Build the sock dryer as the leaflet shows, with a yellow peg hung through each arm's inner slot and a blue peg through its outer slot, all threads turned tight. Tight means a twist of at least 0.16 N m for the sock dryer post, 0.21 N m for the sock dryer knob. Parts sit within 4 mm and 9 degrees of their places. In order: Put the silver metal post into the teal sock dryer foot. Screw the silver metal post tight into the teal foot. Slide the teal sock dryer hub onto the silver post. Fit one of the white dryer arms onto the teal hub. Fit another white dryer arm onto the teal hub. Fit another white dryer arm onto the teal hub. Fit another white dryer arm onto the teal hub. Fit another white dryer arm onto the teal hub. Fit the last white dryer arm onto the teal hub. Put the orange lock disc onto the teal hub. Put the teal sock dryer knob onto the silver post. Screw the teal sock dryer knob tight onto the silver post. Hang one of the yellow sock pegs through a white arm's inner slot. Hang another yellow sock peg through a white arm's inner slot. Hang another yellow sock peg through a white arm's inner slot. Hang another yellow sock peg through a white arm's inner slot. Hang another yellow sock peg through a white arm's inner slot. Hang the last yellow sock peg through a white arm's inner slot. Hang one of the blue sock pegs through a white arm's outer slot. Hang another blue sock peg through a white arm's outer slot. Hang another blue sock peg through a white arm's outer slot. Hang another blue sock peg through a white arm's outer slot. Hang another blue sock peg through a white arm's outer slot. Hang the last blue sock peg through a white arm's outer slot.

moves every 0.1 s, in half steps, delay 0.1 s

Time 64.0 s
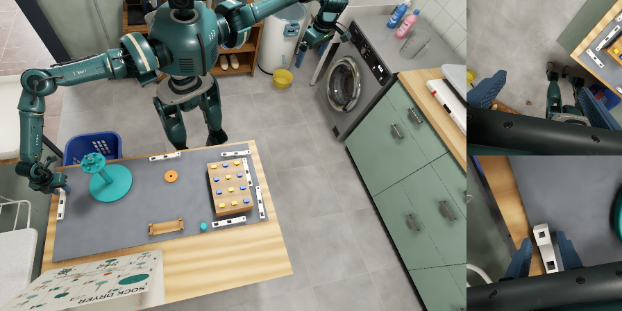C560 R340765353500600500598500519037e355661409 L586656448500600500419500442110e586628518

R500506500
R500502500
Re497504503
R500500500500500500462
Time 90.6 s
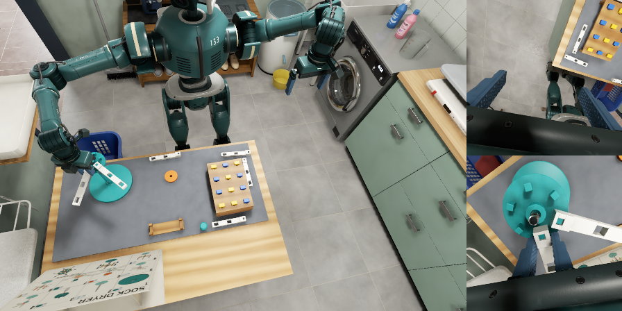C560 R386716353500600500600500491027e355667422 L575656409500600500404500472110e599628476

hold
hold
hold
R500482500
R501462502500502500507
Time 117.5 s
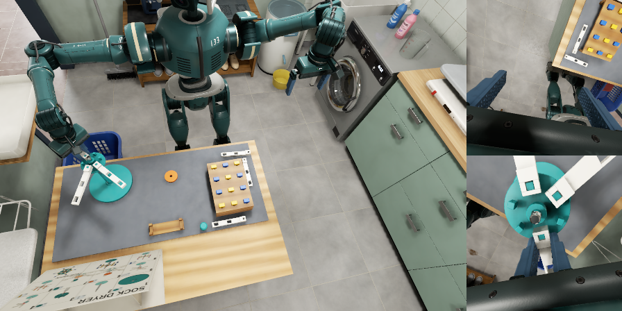C560 R378716371501600499446500416019e347661441 L575656409500600500404500472110e599628476

hold
R497506508503500501500
R496506506503502501500
R496506502503504501500
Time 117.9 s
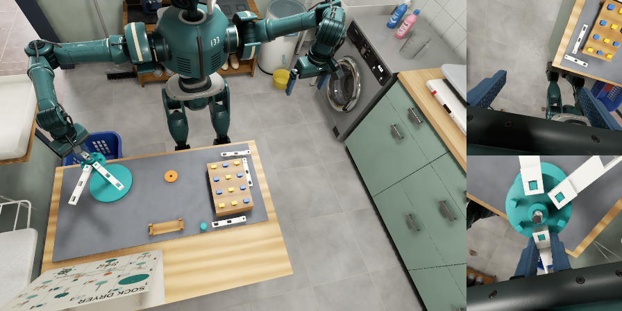C560 R378716371501600498445499416019e347661442 L575656409500600500404500472110e599628476

R497506499503506503500
R497506499
R499506498
hold
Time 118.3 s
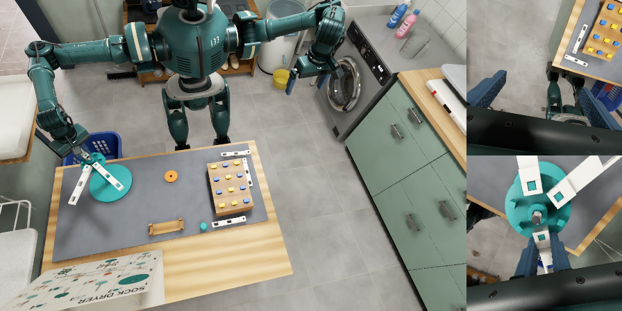C560 R378716371501600499443500418019e347661441 L575656410500600500404500472110e599628476

R499506498
hold
R502504499500500500500
hold
R503506497
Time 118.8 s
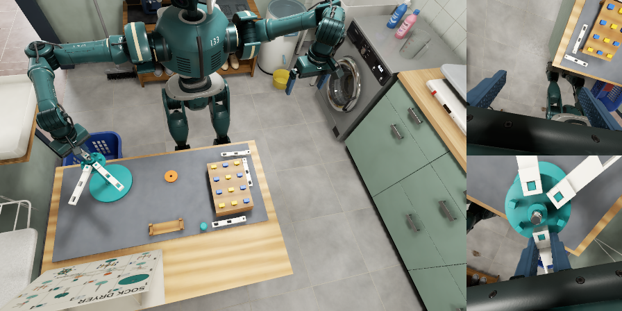C560 R379716371501600499443500418019e347661440 L575656410500600500404500472110e599628476

R506506498
R506504498
R507504497
R509504494
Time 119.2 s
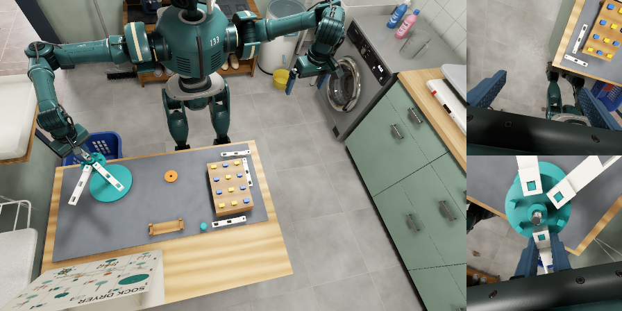C560 R379716371500600499443500418019e347661440 L575656410500600500404500472110e599628476

R510506494
R512504493
R510504492
R509504494
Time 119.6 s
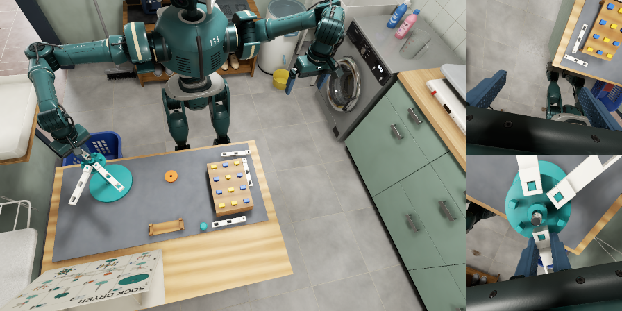C560 R379716371500600500442500418019e347662439 L574656410500600500404500472110e599628476

R505504496499500498500
R502504499
R500504500
R498504501
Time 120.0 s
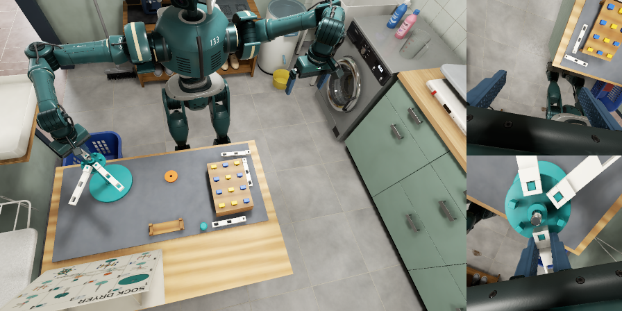C560 R379716371500600500442500418019e347662440 L575656410500600500404500472110e599628476

hold
R498504501
hold
R499504503
R498506501
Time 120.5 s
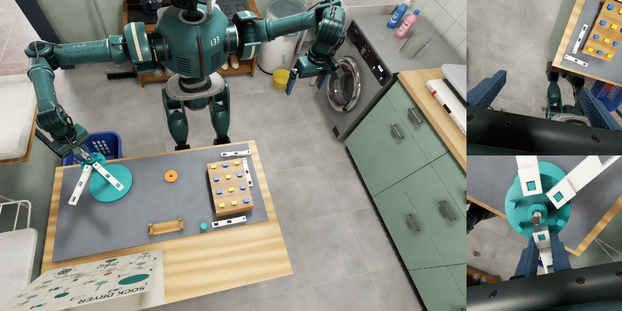C560 R379716371501600499443500418019e347661441 L575656410500600500404500472110e599628476

hold
R498508501
hold
R498506501
hold
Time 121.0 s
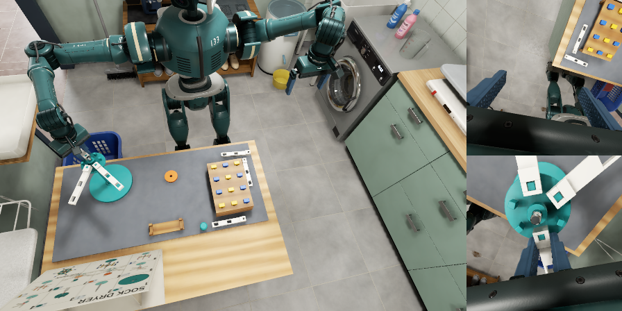C560 R379716371501600499443500418019e347661441 L575656410500600500404500472110e599628476

hold
R500500500500500500512
hold
hold
R500502500
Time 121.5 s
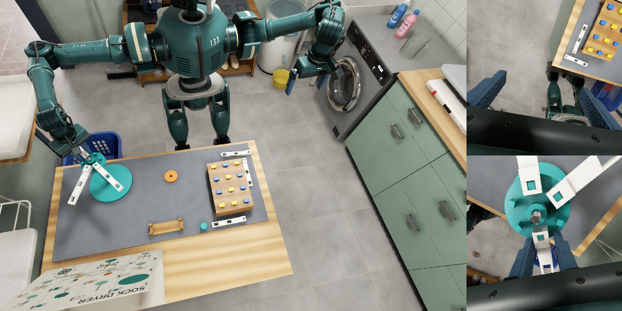C560 R378716371502600499442500418031e347661441 L575656409500600500404500472110e599628476

R500500500
R498492501
R498478501501500502500
R500456500
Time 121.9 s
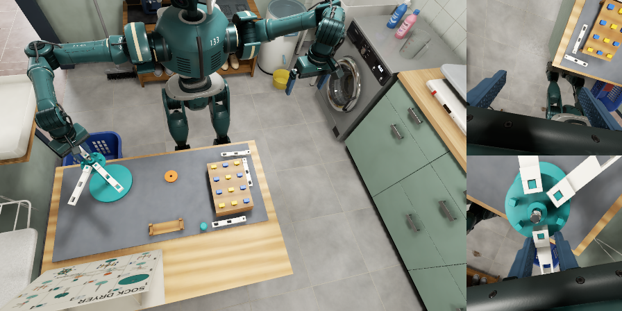C560 R378715371501600499443500418031e347661441 L575656409500600500404500472110e599628476

R502442499
R500452500
R500470500
R500486500
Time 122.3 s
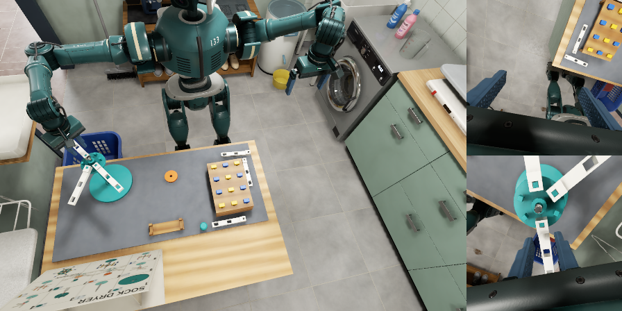C560 R378705371501600499442500418031e347661440 L575656409500600500404500472110e599628476

hold
R500500500
hold
B500501501
B500505507
B500513518
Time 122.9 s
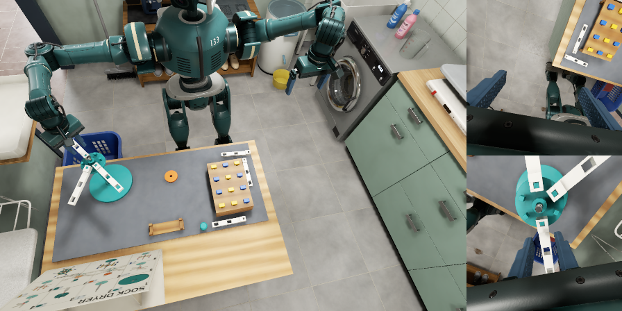C560 R379704371501600499443500418031e348661439 L575656410500600500404500472110e599628476

B500521529
B500527536
B500528538
B500526536
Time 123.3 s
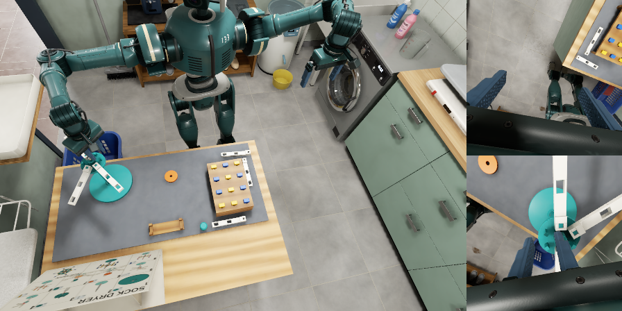C560 R400703366501600500451500413031e360661432 L592656422500600500407500463110e607628488

B500521530
B500514520
B500506509
B502505508
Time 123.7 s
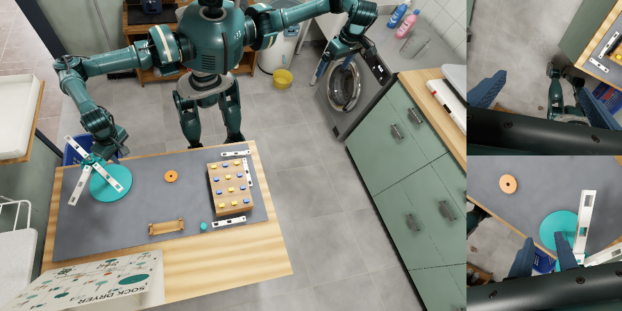C560 R418703363500600499458500409031e375661424 L605656435500600500410500456110e616628504

B505511518
B507520530
B509527538
B510529540
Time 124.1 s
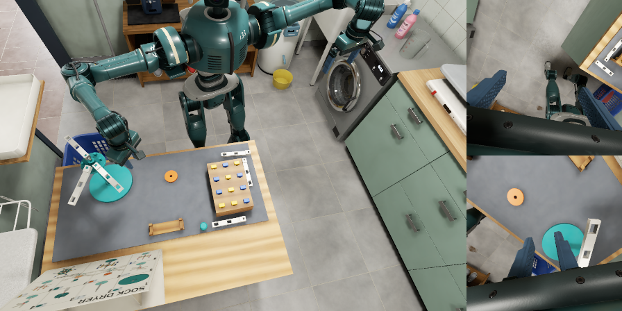C560 R433704359501600500464500407031e384661419 L614656443500600500413500450110e620628511

B509526538
B507520530
B504512518
hold
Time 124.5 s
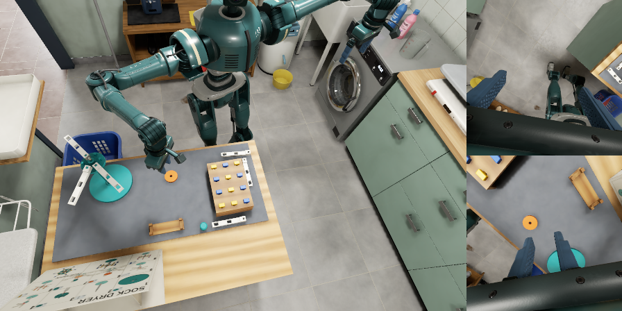C560 R459703355500600500474500403031e405661409 L631656458500600500419500441110e630628527

hold
hold
hold
hold
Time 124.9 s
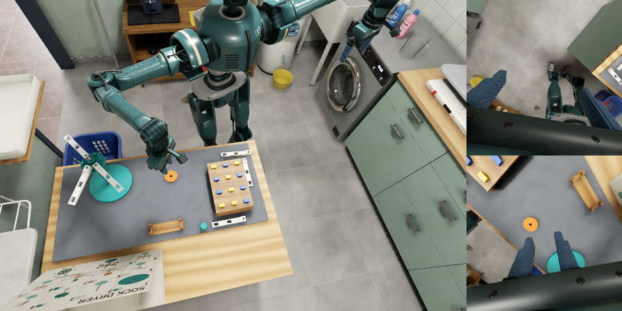C560 R459704355501600500474500403031e407661408 L630656458500600500419500441110e630628529

hold
hold
R500484500
R503470501500498500494
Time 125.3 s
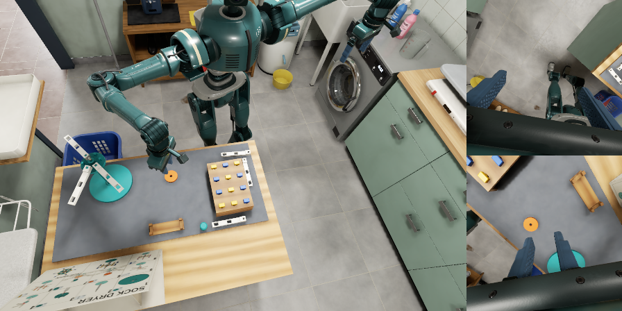C560 R459703355501600500474500403031e407661408 L630656458500600500419500441110e630628529

R514470507500490500500
R529482514499480503500
R553504524500462504500
R572524533500448506500
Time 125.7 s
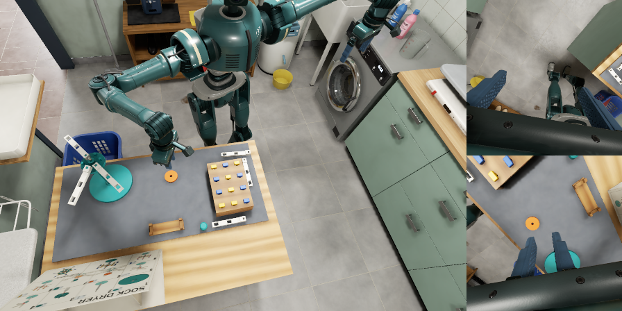C560 R464698357500600499485499401025e409662406 L631656458500600500419500441110e630628529

R588542542501438508500
R597554547502430510500
R599564548504428509500
R599570548504428509500
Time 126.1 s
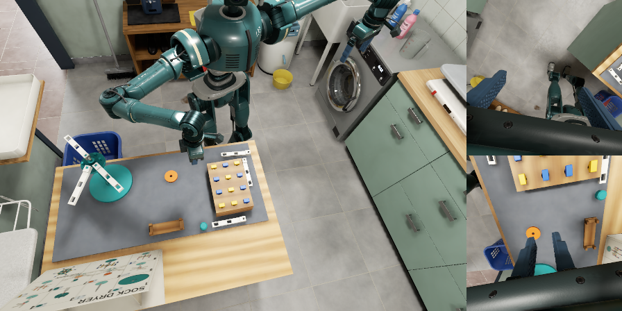C560 R484708367493600498535501406025e417667397 L631656458500600500419500441110e630628529

R599576548506426509500e583546449
R598578551506428509500e592546454
R598580551507428508500e599552462
R598580551508428510500e606548468
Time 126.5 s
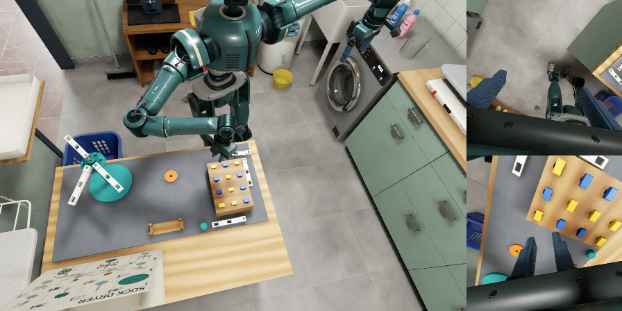C560 R506725379487599497580509440025e436678385 L631656458500600500419500441110e630628529

R599578553510430509500e612532474
R598572551510430509500e614528484
R590564548510434509500
R578558544510444509500
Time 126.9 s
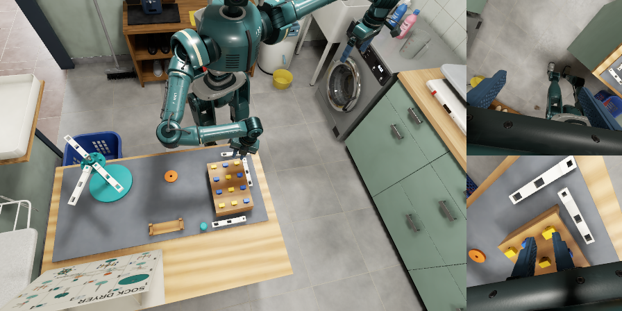C560 R528742390481598496598519491025e461687380 L631656458500600500419500441110e630628529

R556546531509460505500
R536534520505474502500
R517518510503488501500
hold
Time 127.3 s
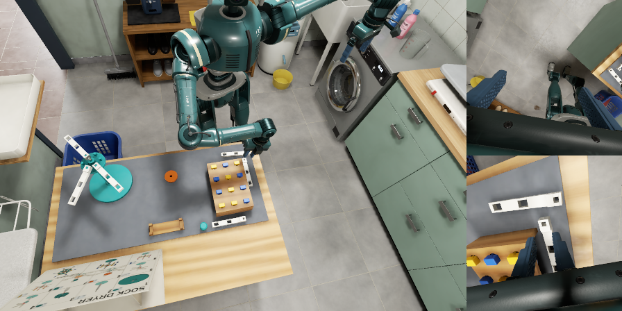C560 R539751397478597496595523520025e477692381 L631656458500600500419500441110e630628529

hold
hold
hold
R497510497
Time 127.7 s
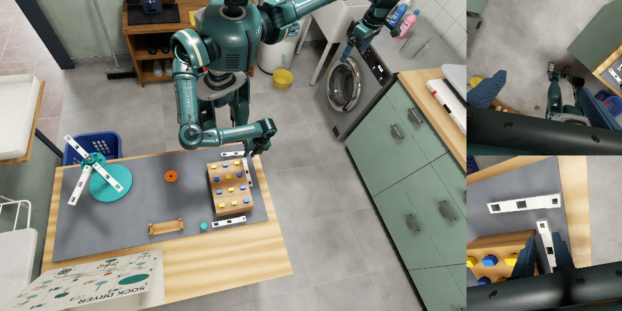C560 R539751397478597496595523520025e478692382 L631656458500600500419500441110e630628529

R493520494500498500500
R491528495
R491530495
R494526496
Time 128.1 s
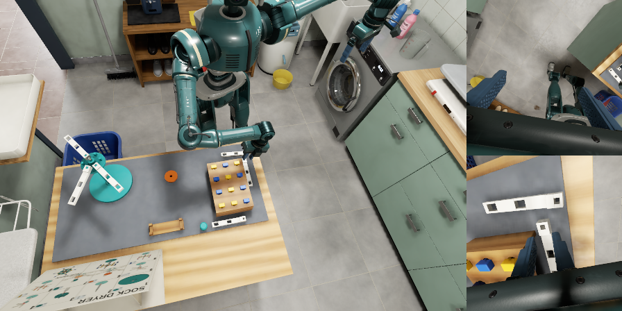C560 R538756396478597495595523521025e477693382 L631656458500600500419500441110e630628529

R497518499499500498500
R498510501
R498504501
hold
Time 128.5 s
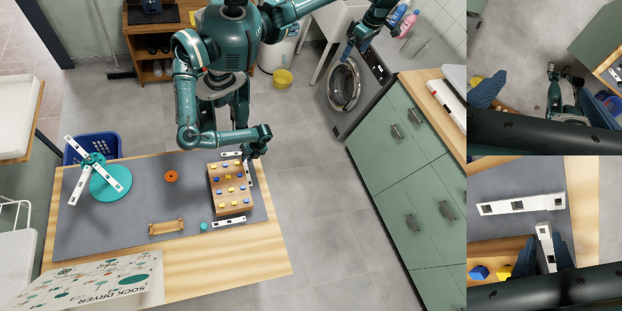C560 R537760396479598495595522520025e476695382 L631656458500600500419500441110e630628529

hold
R500502500
R500508500
R497510499
R497510499
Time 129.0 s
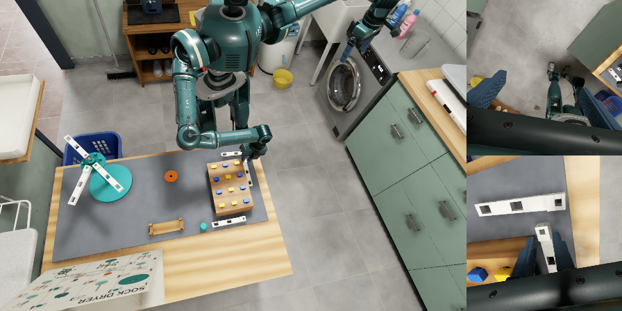C560 R537761396478598495595522521025e476695383 L631656458500600500419500441110e630628529

R497512499
R497512499
R497510499
R498510501
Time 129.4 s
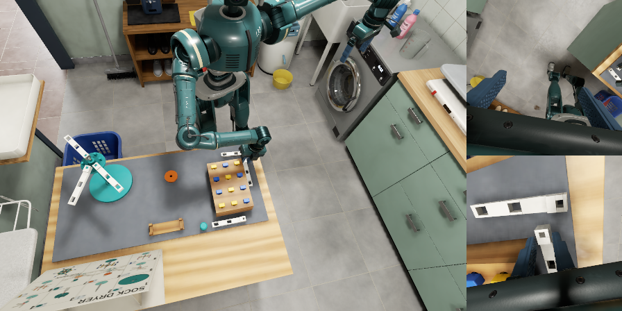C560 R536763395479598495595522521025e475696383 L631656458500600500419500441110e630628529

R498512501
R500510500
hold
hold
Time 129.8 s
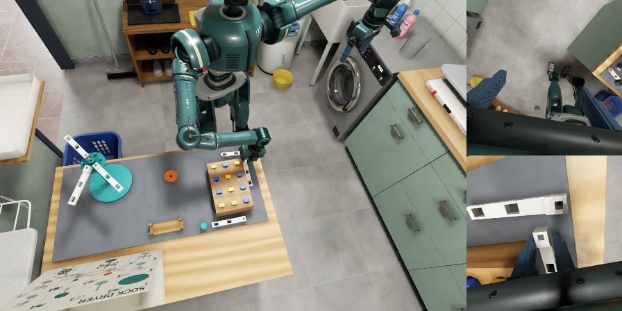C560 R536765395478598495595522520025e475697383 L631656458500600500419500441110e630628529

R500502500500500500475
hold
hold
R500502500
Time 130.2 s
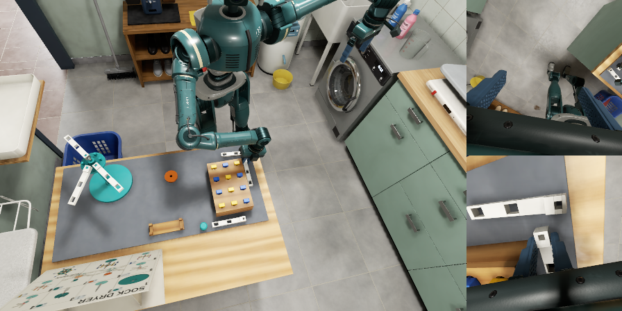C560 R536764395479598495595522520019e475697383 L631656458500600500419500441110e630628529

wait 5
R500502500
R500500500
R500498500
R500498500500500500510
R500500500500500500506
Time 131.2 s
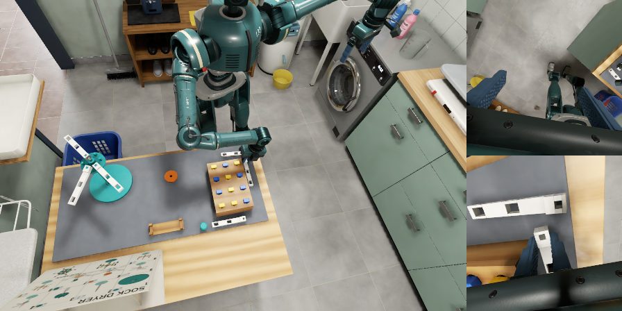C560 R536764395478598495595522521019e476697383 L631656458500600500419500441110e630628529

R500500500
hold
R500496500
R500480500
R500460500
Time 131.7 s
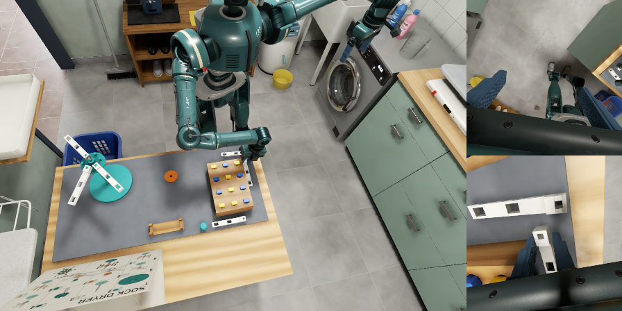C560 R536764395478598495595522521025e475697383 L631656458500600500419500441110e630628529

R500452500
R500456500
R499474498
hold
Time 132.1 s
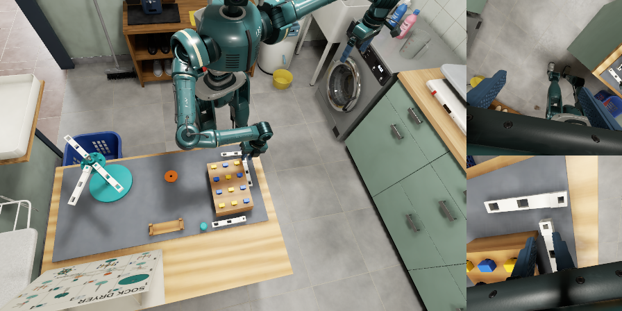C560 R536755395479598495595522520025e475693381 L631656458500600500419500441110e630628529

hold
hold
R503494503
R506488504
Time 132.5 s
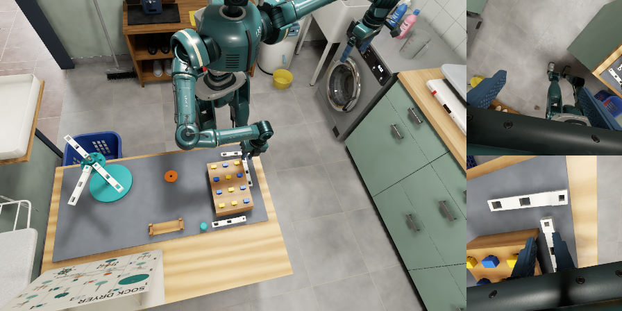C560 R536753395478597495595522520025e475692381 L631656458500600500419500441110e630628529

R511492506
R516498507
R510500504
hold
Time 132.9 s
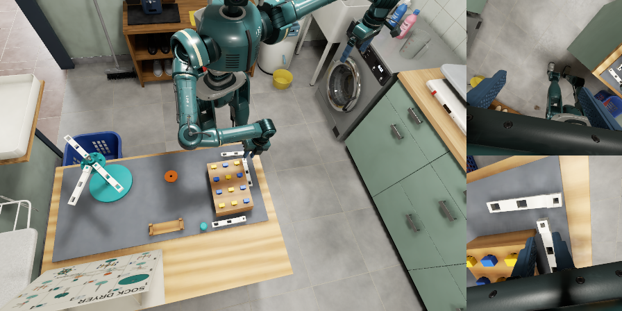C560 R539752397478598495595522521025e477692381 L631656458500600500419500441110e630628529

R500500500
hold
R500502500
R497508497
R494516496
R492522497500502500500
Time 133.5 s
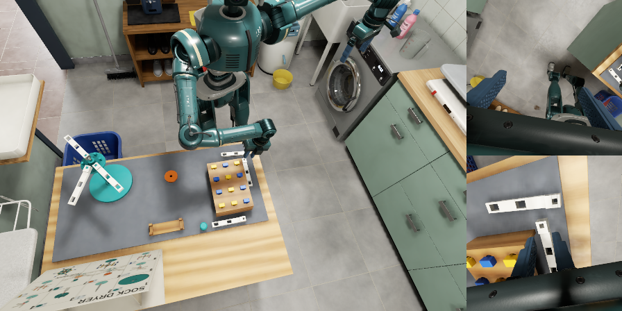C560 R539753397478597495595522521025e478692382 L631656458500600500419500441110e630628529

R492524497
R495520498
R497514499
R499508498
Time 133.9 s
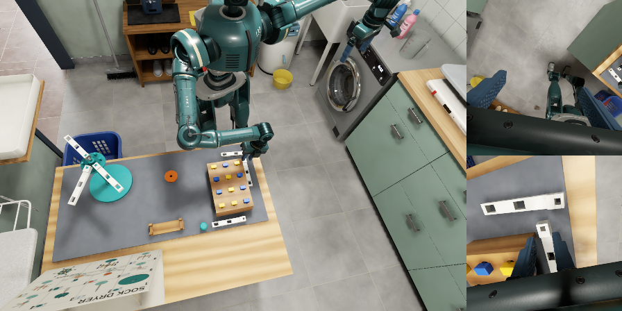C560 R537757396478597495595522520025e476694382 L631656458500600500419500441110e630628529

R499504498
hold
hold
R500502500
R498506501
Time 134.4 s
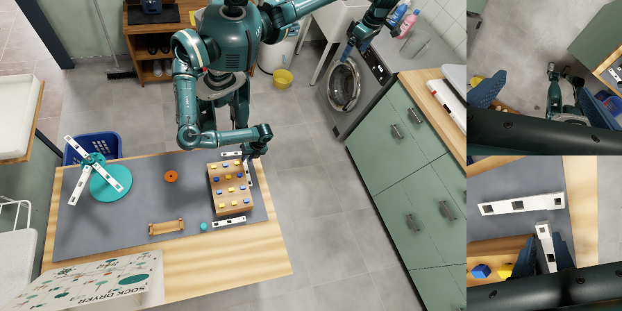C560 R537759396478597495595522520025e476694382 L631656458500600500419500441110e630628529

R498508501
R498510501
R497512499
R497512499
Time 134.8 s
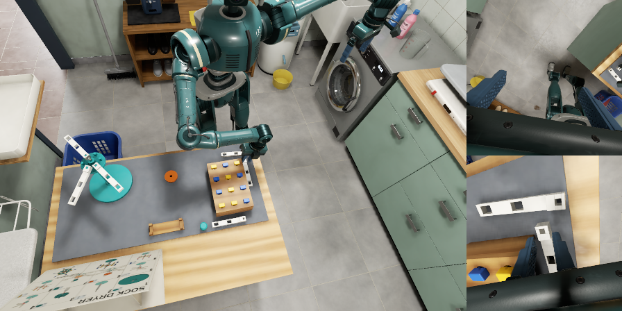C560 R537760396478597495595522520025e476695382 L631656458500600500419500441110e630628529

R497510499
R497510499
R497512499
R498512501
